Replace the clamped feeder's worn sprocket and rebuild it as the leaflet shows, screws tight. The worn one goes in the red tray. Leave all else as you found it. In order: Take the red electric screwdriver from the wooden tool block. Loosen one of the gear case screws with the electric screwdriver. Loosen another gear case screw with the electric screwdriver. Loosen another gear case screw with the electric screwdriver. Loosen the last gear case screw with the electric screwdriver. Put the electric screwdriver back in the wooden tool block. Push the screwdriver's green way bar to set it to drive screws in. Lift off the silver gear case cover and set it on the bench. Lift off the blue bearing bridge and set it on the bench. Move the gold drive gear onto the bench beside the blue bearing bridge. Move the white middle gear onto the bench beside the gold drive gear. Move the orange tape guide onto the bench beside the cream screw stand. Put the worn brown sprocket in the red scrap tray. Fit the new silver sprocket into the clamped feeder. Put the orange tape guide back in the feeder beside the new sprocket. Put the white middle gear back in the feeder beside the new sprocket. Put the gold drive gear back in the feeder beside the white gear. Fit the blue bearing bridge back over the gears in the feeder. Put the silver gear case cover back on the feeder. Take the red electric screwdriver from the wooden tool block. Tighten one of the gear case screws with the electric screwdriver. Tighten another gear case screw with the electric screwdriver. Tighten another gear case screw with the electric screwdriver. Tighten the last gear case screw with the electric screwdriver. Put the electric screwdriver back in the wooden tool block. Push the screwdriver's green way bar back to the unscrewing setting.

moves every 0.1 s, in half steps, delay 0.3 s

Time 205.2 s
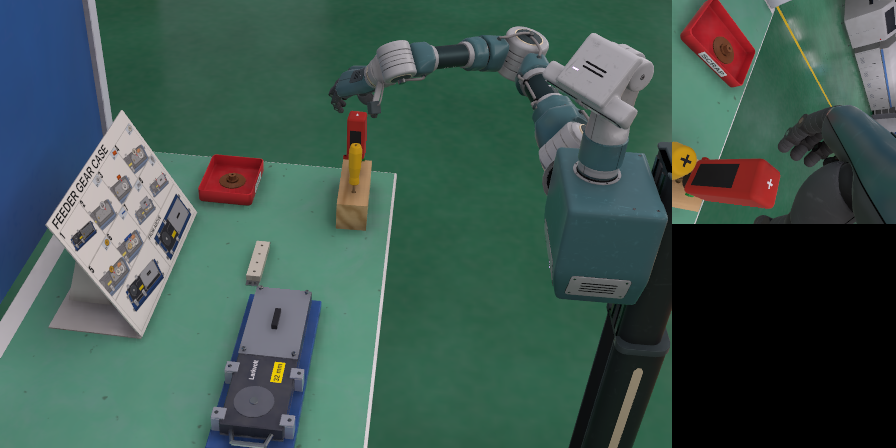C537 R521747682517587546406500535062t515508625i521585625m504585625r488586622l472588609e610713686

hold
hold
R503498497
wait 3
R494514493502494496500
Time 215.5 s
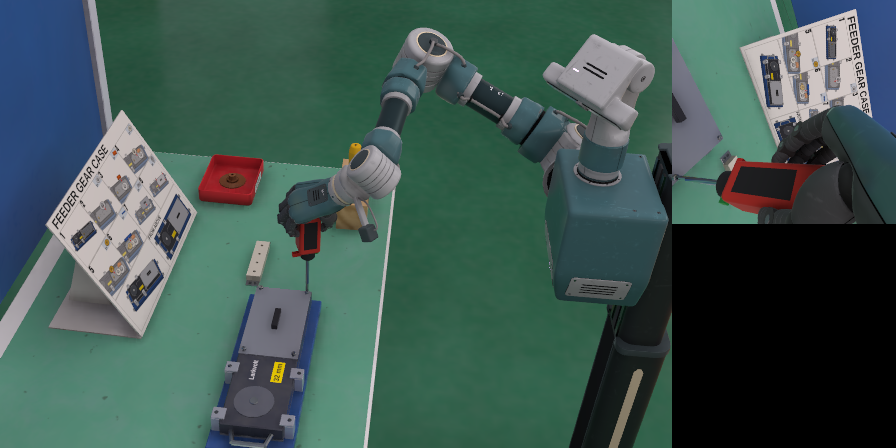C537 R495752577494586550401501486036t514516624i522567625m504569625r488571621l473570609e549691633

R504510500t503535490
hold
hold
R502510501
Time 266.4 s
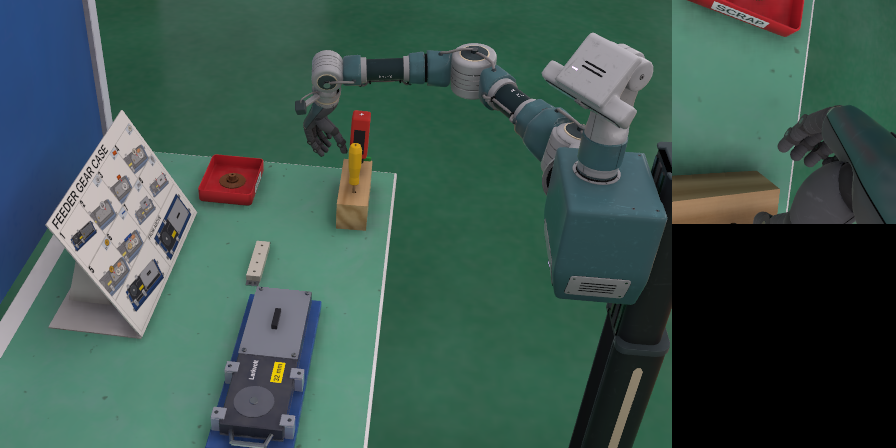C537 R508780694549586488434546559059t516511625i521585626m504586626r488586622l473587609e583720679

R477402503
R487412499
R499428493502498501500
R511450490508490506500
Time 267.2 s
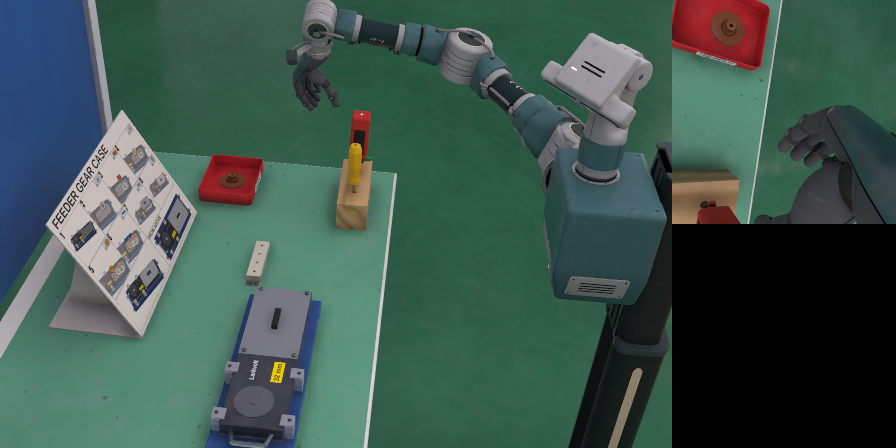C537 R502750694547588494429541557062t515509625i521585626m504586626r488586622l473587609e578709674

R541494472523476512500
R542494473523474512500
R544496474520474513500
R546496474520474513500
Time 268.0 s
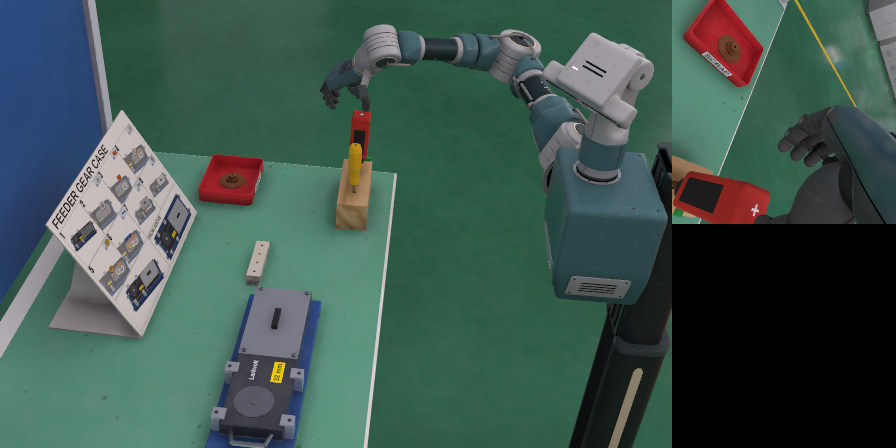C537 R518747686521590539406507533062t515509625i521585626m504586626r488586622l473587609e606714686

R506500496502498501500
hold
hold
R519486497
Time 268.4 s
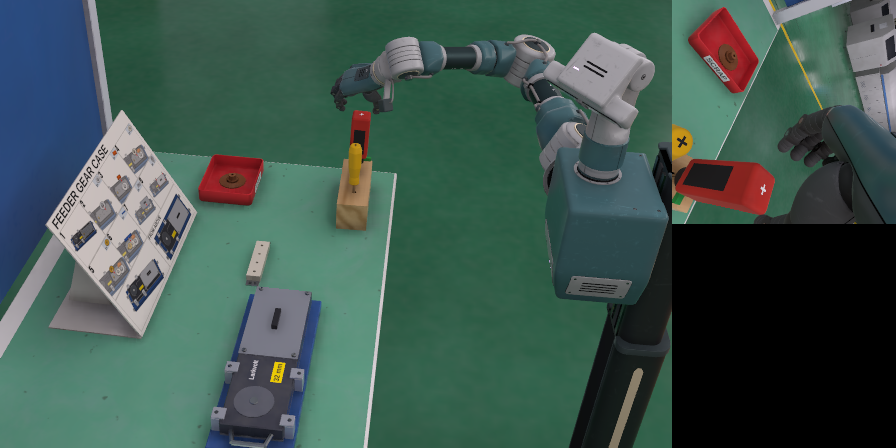C537 R522746683512587548403500525062t515509625i521585626m504586626r488586622l473587609e614718687

R535472494
R547464492
R544464493
R535472494
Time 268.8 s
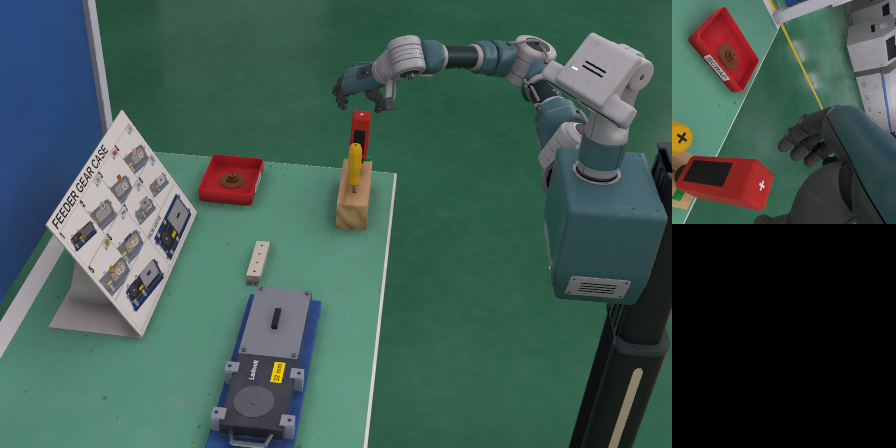C537 R524745683512587548403500525062t515509625i521585626m504586626r488586622l473587609e615718687

R522482494
R511492496
hold
hold
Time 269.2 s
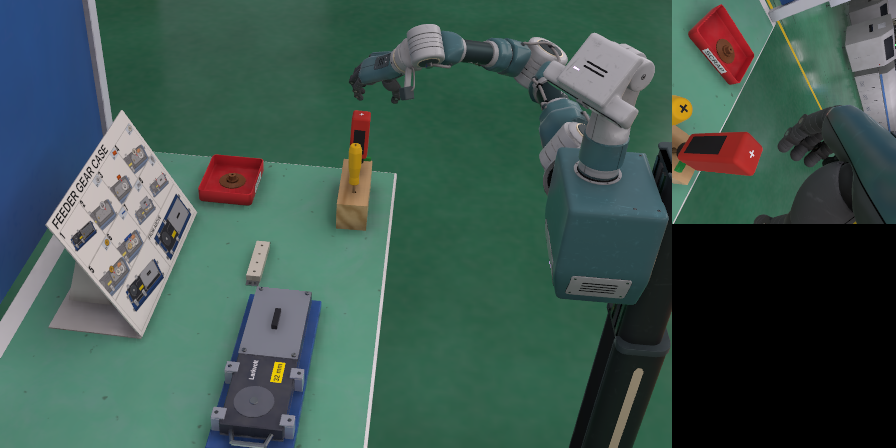C537 R533738682512587548403500525062t515509625i521585626m504586626r488586622l473587609e621720688

hold
hold
hold
hold
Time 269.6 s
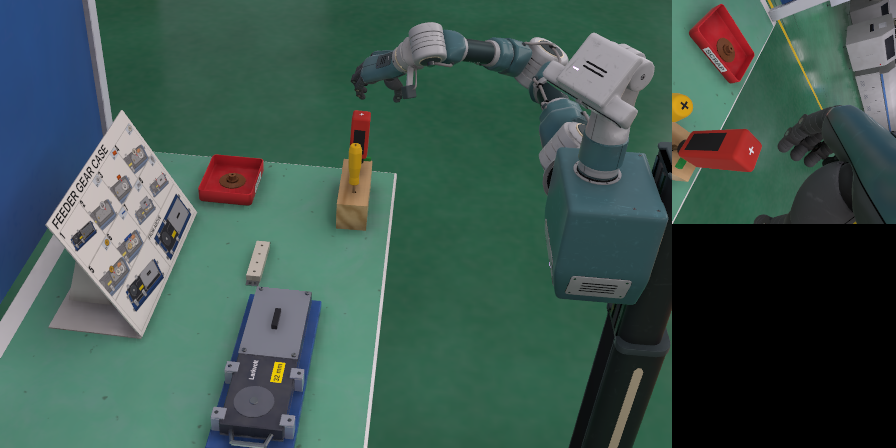C537 R533738682512587548403500525062t515509625i521585626m504586626r488586622l473587609e621720688

hold
hold
hold
hold
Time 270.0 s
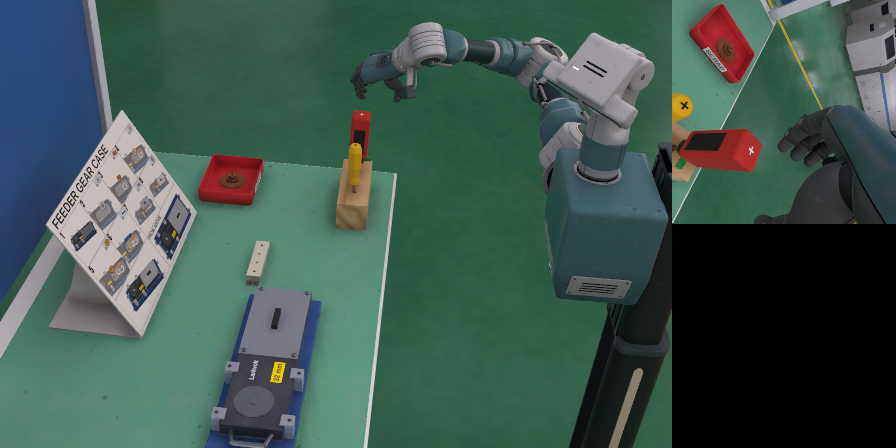C537 R533738682512587548403500525062t515509625i521585626m504586626r488586622l473587609e621720688

done
